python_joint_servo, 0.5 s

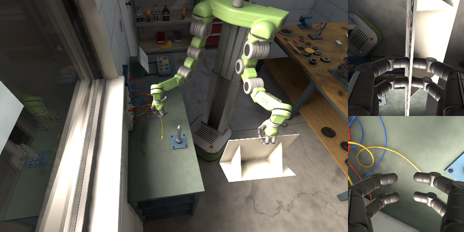R joints 0 11 21 74 130 134 42, 539 -198 136, 0 0 -100, 4 100 0, 23, tips 18 -20 131, 18 20 131, -18 20 131, -18 -19 131. L joints 46 -19 89 45 115 154 -66, 368 495 291, 0 0 -100, 70 72 0, 0, tips 18 13 129, 18 -2 128, -18 -2 129, -18 13 129. Torso joints 822. Base. Camera 1160 482 1250, -48 -41 -78, -65 76 -1
right.servo_j([0.008, 0.189, 0.372, 1.291, 2.274, 2.342, 0.732])
right.gripper.move(0.023)
right.move_thumb(0.018, -0.020, 0.131)
right.move_index(0.018, 0.020, 0.131)
right.move_middle(-0.018, 0.020, 0.131)
right.move_ring(-0.018, -0.019, 0.131)
left.servo_j([0.803, -0.324, 1.554, 0.788, 2.000, 2.690, -1.147])
left.gripper.move(0.000)
left.move_thumb(0.018, 0.013, 0.129)
left.move_index(0.018, -0.002, 0.128)
left.move_middle(-0.018, -0.002, 0.129)
left.move_ring(-0.018, 0.013, 0.129)
torso.move(0.822)
base.move(0.000, 0.000, 0.000)

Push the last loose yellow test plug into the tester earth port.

right.servo_j([0.021, 0.166, 0.386, 1.312, 2.269, 2.356, 0.711])
right.move_thumb(0.018, -0.020, 0.130)
right.move_index(0.018, 0.019, 0.131)
right.move_middle(-0.018, 0.019, 0.131)
right.move_ring(-0.018, -0.020, 0.131)
left.servo_j([0.803, -0.371, 1.591, 0.811, 1.992, 2.700, -1.154])
left.move_thumb(0.018, 0.002, 0.122)
left.move_index(0.018, 0.014, 0.115)
left.move_middle(-0.018, 0.014, 0.116)
left.move_ring(-0.018, -0.005, 0.116)
base.move(0.037, 0.043, -0.001)
